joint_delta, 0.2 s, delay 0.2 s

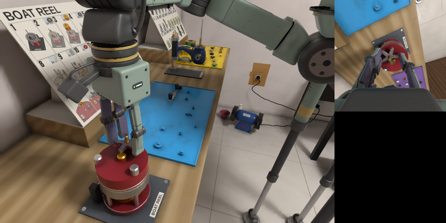R joints 23 110 -85 97 -69 92 23, 675 240 146, 0 0 -100, -79 61 0, 45. Torso joints 618. Camera 586 512 387, 5 -84 -55, -100 -6 1

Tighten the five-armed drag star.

R499508493498506494979491 T499
